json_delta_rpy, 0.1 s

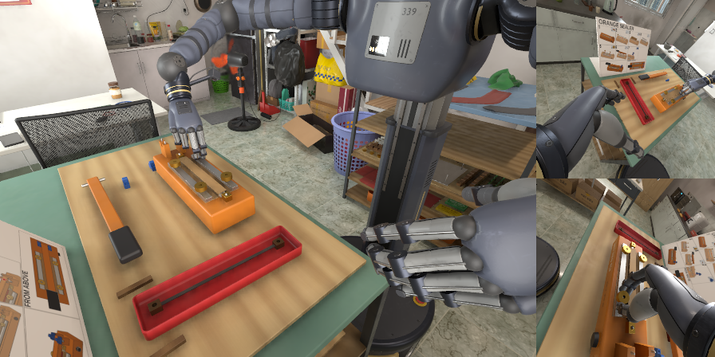R 496 -273 98, -1 0 -100, 30 95 -1, 19, tips 14 30 124, 23 64 125, 6 64 125, -10 40 59, -21 40 54. L 517 297 256, -36 -74 -57, -93 31 18, 96, tips 15 12 123, 21 -106 124, 4 -106 125, -13 -107 122, -28 -104 102. Base. Camera 766 371 441, -51 -67 -54, -78 63 -3

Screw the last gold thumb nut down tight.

{"right": {"rotation": {"roll": 0.0, "pitch": -0.1, "yaw": -6.9}, "grip": 0.05, "ring": {"ring_x": 0.1, "ring_y": 0.9, "ring_z": -1.6}, "little": {"little_x": -0.4, "little_y": 1.0, "little_z": -1.3}}}
